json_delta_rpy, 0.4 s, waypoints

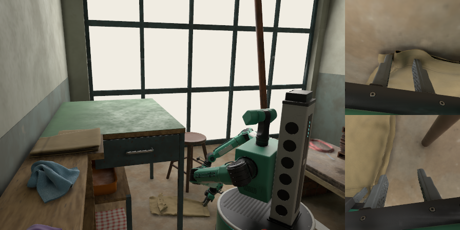R 631 -229 165, 27 40 -87, 64 -75 -15, 50. L 510 -133 22, 40 20 -90, -56 83 -6, 34. Base. Camera -441 1444 1225, 62 -75 -25, -77 -64 1

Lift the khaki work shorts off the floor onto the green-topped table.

{"right": {"position": {"x": 0.0, "y": 0.0, "z": -0.2}}, "left": {"position": {"x": -2.8, "y": 4.4, "z": -1.0}, "rotation": {"roll": 0.0, "pitch": 0.3, "yaw": 0.0}, "grip": 0.20}, "base": {"forward": -0.1, "left": 0.0, "turn_left": 0.0}}
